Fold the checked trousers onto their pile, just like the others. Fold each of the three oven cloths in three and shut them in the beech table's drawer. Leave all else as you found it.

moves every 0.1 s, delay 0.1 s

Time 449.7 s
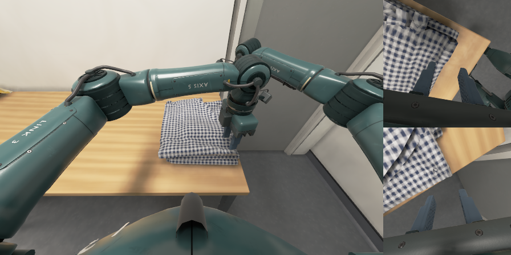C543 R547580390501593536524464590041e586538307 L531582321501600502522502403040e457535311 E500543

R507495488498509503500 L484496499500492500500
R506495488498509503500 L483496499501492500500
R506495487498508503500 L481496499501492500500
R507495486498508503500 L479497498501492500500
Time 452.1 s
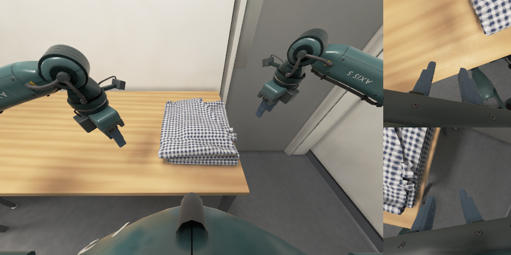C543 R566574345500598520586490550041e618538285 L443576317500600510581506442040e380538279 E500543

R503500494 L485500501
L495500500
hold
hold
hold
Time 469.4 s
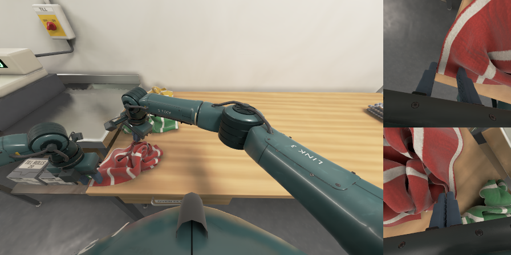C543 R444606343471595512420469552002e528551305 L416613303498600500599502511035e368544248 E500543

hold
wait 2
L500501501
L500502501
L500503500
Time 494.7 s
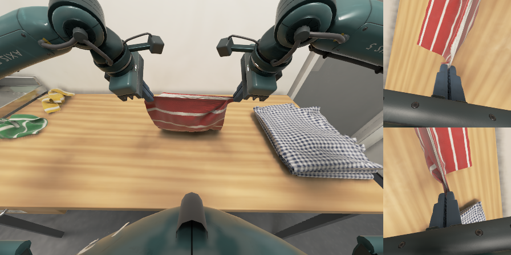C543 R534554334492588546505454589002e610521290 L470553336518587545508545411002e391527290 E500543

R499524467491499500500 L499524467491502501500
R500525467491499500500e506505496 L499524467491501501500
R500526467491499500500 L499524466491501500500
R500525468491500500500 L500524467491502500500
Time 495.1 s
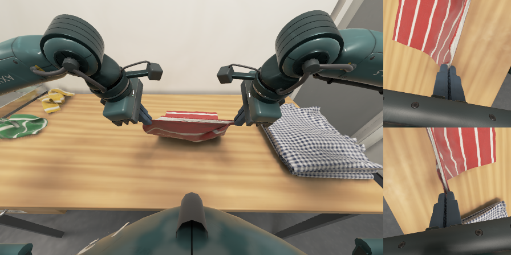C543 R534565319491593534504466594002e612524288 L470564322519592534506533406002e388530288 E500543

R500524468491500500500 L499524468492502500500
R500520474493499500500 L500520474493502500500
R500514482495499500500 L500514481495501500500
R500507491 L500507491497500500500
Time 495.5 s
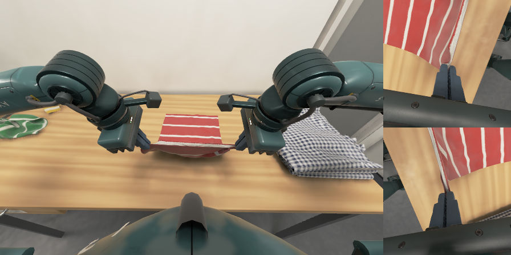C543 R534575306490597523503477597002e614527288 L470574309520595523503522403002e386535286 E500543

R500502497498500500500 L499502497
hold
R500500500
hold
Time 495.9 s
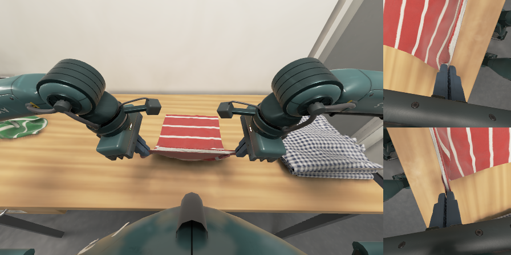C543 R534576304490597520503480598002e614528288 L470575306520596520503520402002e386535286 E500543

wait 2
R499505502499500501500 L499505504498501500500
R498511505497500502500 L498510509496501500500
R496513510494499503500 L496513515494501500500e500505500
R496512513493499503500 L496511519493501500500e502502502
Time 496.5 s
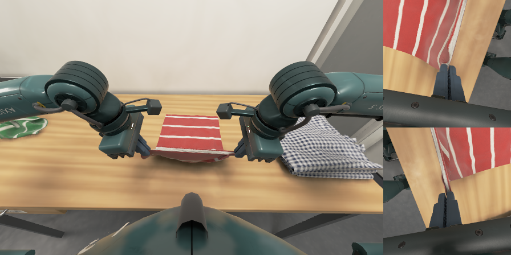C543 R533579305489598518503482598002e614530288 L469578308520596517502517402002e386537286 E500543

R496509516492499502500 L496508522492502500500e505503505
R496506519492499501500 L496506524492502500500
R496506521491498500500e490501510 L496506525492502500500
R496506521491498500500 L497506525492502500500
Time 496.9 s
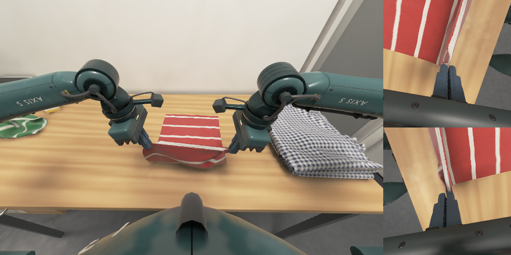C543 R532582311486599507502493600002e612533290 L467581317520598506500506400002e387538288 E500543

R497508522492499500500 L499509524491502501500
R499512522492499500500 L500512522491502501500
R500514522491499500500 L500514522492501500500
R501515521491499500500 L501515522492501500500
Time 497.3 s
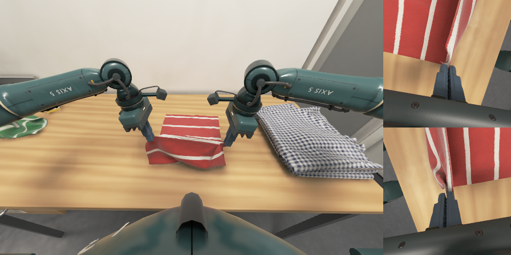C543 R530586321486599494500506600002e607535295 L467585327519598492497493400002e393540293 E500543

R501516521492498500500 L501516520491502500500
R501516521492499501500 L501516520491502500500
R500517520492499500500 L501517520492502500500
R500517519492499500500 L501517520493501500500
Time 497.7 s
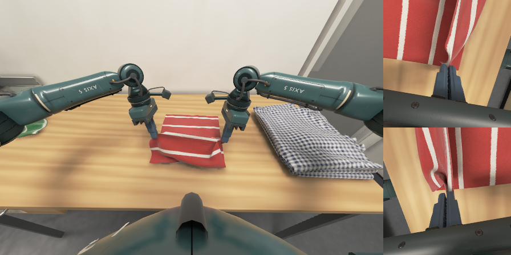C543 R531593330485597481498519598002e601539299 L467592337519596479495480402002e400544299 E500543

R500518519493499500500 L501517520494501500500
R500519519493499500500 L500518519494501500500
R500519518493499500500 L500519518493501501500
R500519517493499500500 L501520517493502501500
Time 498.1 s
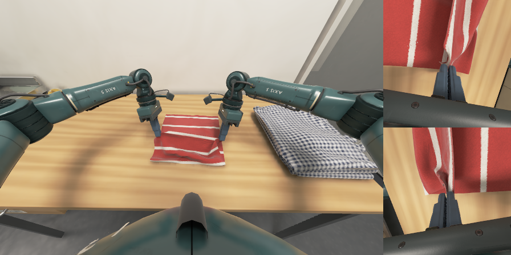C543 R531601338486594470497530595002e593544304 L467599345519593469493470405002e410548304 E500543

R500521517493499500500 L501521516494502500500
R500521515493499500500 L500520516494501500500
R500517511495499500500 L500517512495501500500
R500512507497499500500 L501512508497501500500
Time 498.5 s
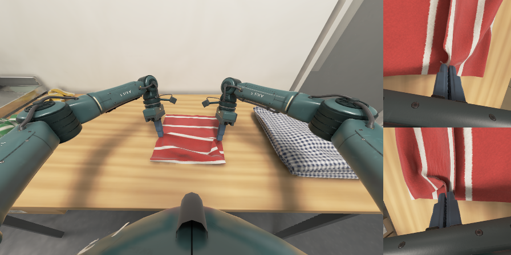C543 R531609345486590459495541591002e582549308 L467608352518589459491460409002e423552308 E500543

R500506504 L500506504
hold
hold
hold
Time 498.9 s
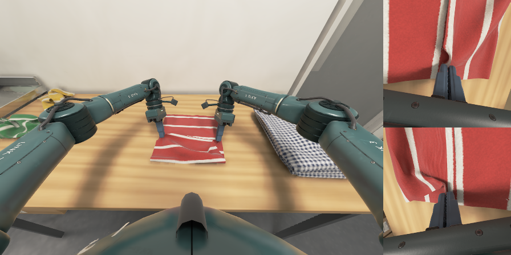C543 R531612348487589457494543590002e578551309 L467611354517588456490458410002e429553310 E500543

R500500500501494504500
R500500500502488508500 L500500500499499500500
R500501500503485509500
R500501501503485509500 L500501500
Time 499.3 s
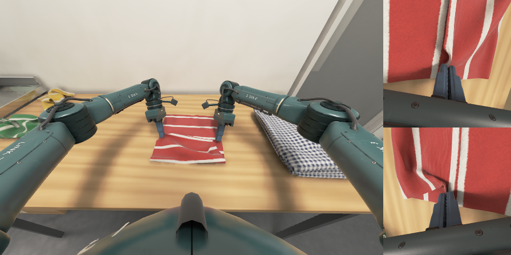C543 R531612348485589457481540590002e578552309 L467611354518588456491457410002e429553310 E500543

R500500501503485509500
R501500500503485509500
R501500500503485509500 L500501500
R500500501503485509500
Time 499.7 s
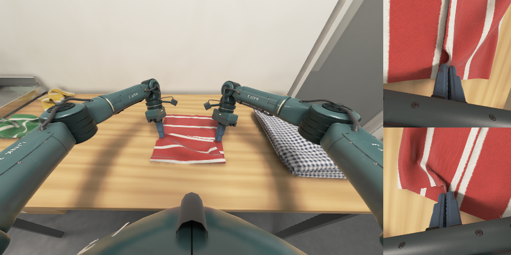C543 R531613348483589457457532584002e579552308 L467612354518588456491457410002e429553310 E500543

R500500501503485509500
R500501500503485509500 L500501500
R500501500503485509500
R500501500503486509500 L500501500
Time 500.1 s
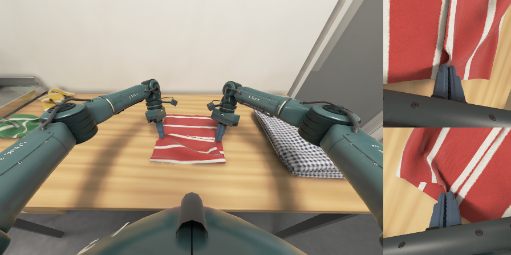C543 R531613348480588457435521573002e580554308 L467612354518588456491457410002e429553310 E500543

R500500500503485510500
R500500500503486509500
R500500500502491505500
hold
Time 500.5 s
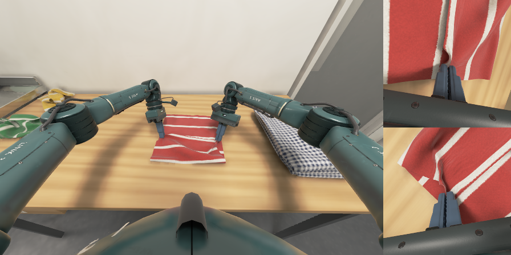C543 R531613348477587456420509559002e580555308 L467612354517588456491457410002e429554310 E500543

hold
R502501502500500500533 L499500502500500500533
R503501504 L499500504
R504500504 L499500505
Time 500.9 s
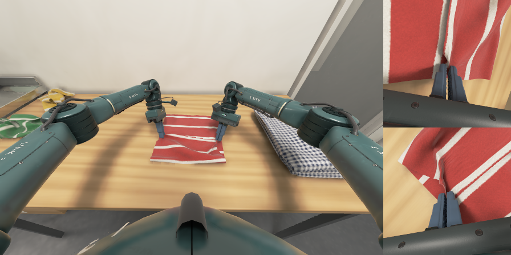C543 R532613349478587456419508558007e580555308 L467612355518588456491457410010e430554310 E500543

R505500504 L499501504
R505500504 L498503504
R504501504 L498505505
hold
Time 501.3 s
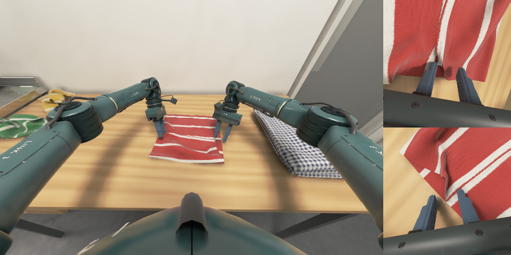C543 R533613350478587456419508558035e579555308 L467611357518588456490457410034e433553311 E500543

R501500502
R500500501
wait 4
R501501501
hold
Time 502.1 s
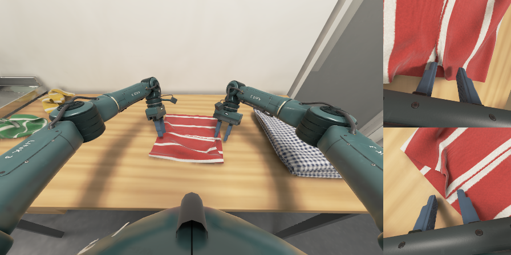C543 R534613351478587456419508558035e579555308 L467611357518588456490457410034e434553311 E500543

R500501501
hold
hold
R501496503501504499500 L499501502502499501500
R501490506503507497500 L499496505504499501500
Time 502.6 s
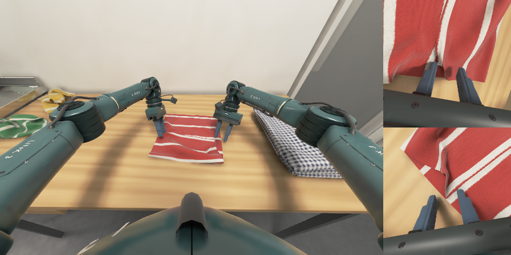C543 R534613351478587457419508559035e579555308 L467611357518588456490457410034e434553311 E500543

R502484509504511494500 L499489507506498501500
R501481509505513493500 L499483508508498501500
R502483510505514492500 L499484510509498501500
R501488511505515493500 L500488511508499501500
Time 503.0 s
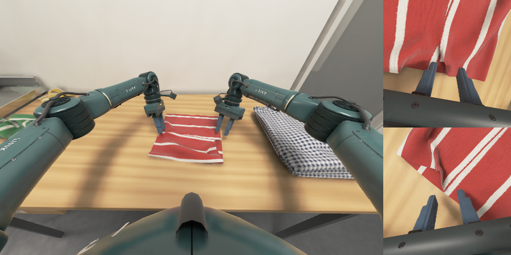C543 R535606354479592466431511572035e582550308 L466606360517592466493466406035e429550310 E500543

R500492512505515494500 L500492511507499501500
R499494512504516495500 L500494511507499502500
R499494512504516495500 L500495512508499502500
R499495512505516496500 L500496512507499502500
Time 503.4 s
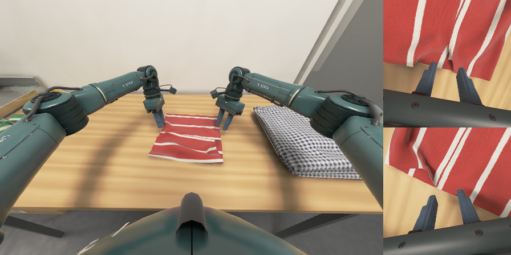C543 R535603359481595477451511586035e584547308 L466602365515596476496477403035e426547310 E500543

R499496513505516496500 L500497513507499502500
R499497513505516495500 L501497514507499502500
R498497513504515495500e496492501 L502497514507499502500
R498498514504515496500e495493501 L501498515508499502500
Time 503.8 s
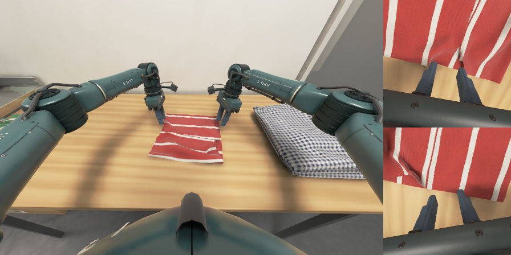C543 R534601365484598489473507596035e584545308 L466601371513598487498487401035e427545310 E500543

R498498514505516496500e496494501 L502499515508499502500
R498499513505516495500 L502500515507499502500
R499500511503512496500 L502499513505499501500
R500499508502508498500 L501499510504499501500
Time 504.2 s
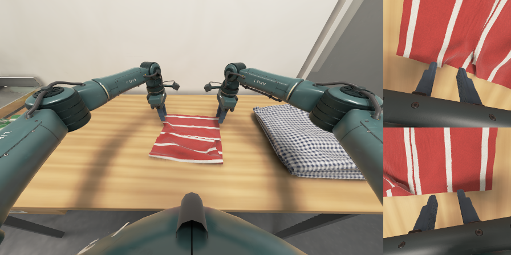C543 R534601370488599498496501600035e581543309 L467601377510599497499497400035e429544311 E500543

R500500504502504499500
L500500501501500500500
hold
hold
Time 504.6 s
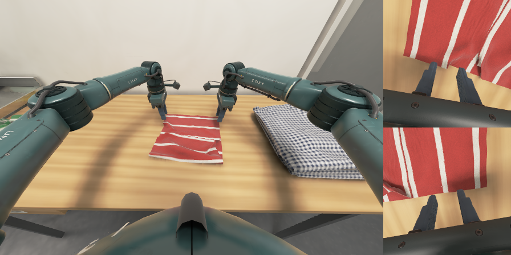C543 R534601372490599501501499600035e580542309 L467601379509600500500500400035e430544311 E500543

B501500500
B510500499
B525501497
B539501495
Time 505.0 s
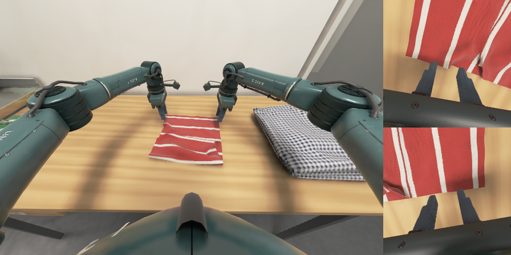C543 R534600372490599501501499600035e580542309 L467600379510600501500501400035e430544310 E500543

B544501495
B539501496
B525501497
hold
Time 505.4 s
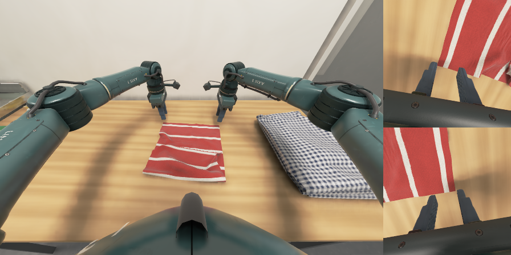C544 R534601372490599501501500600035e580542307 L467601379509600500500500400035e430544309 E500543

R500498498500500500500
hold
hold
hold
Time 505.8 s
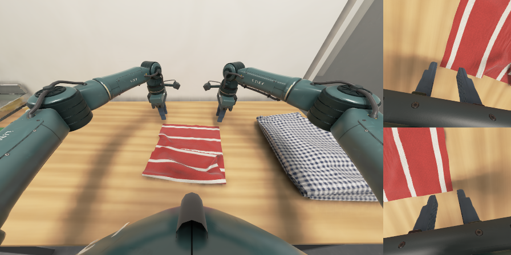C543 R534601372490599500501500600035e580542309 L467601379510600500500500400035e430544311 E500543

hold
hold
hold
R500505500500501499500 L499505500500501501500
R499511499500502498500 L499510499500502502500
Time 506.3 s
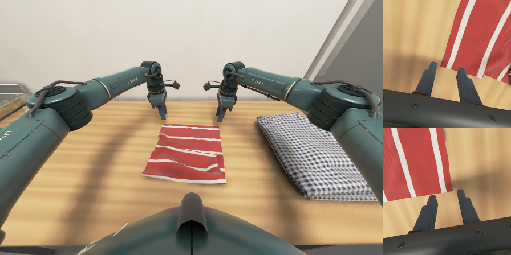C543 R534601372490599500501500600035e580542309 L467601379510600500500500400035e430544311 E500543

R499518499500502497500 L498516498500502503500
R499521499499502496500 L497519499500503504500
R499522499499503495500 L497520499500503504500
R499521499500503495500 L498519498500503504500
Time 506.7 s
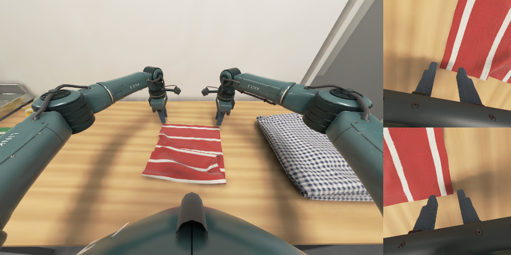C543 R533608372494600500504500600035e578545310 L466607378505600500496500400035e431546311 E500543

R499517499500503496500 L498516498500503504500
R499512499 L498511499
L499505500500501501500
R500502500
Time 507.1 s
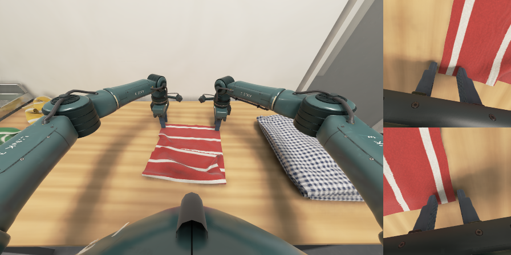C543 R533615371499600500508500600035e575548310 L465614378500600500493500400035e433549311 E500543

hold
hold
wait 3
R500499499
hold
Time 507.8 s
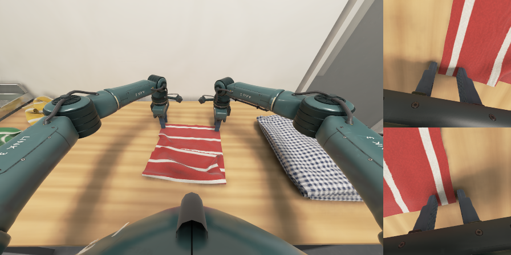C543 R533615371499600500508500600035e574548310 L465614378500600500492500400035e433549311 E500543

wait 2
R500501500 L500501500
R500502500 L500502500
R500503500 L500503500
R500503500 L500503500
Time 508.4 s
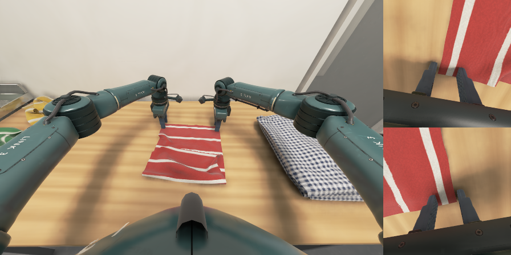C543 R533615371499600500508500600035e575548310 L465614378500600500492500400035e433549311 E500543

R500503500 L500503500
R500503500 L500504500
hold
hold
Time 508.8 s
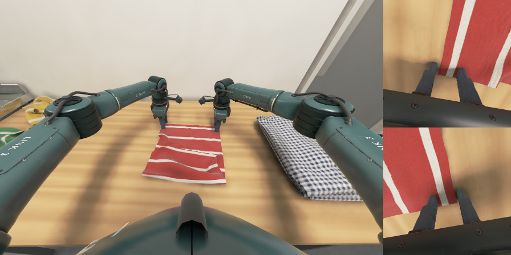C543 R533616371499600500508500600035e574548310 L465615378500600500492500400035e434550311 E500543

R500504500500500500497 L500504500500500500497
R500504499 L500504499
R500503499500500500497 L500504498500500500495
R500503499
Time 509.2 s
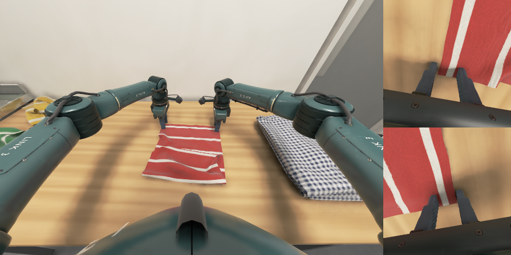C543 R533616371499600500507500600032e575549310 L465615378500600500492500400035e433550311 E500543

R500503499500500500497 L499503498
R500503498
R500503498500500500497 L499503498500500500491
hold
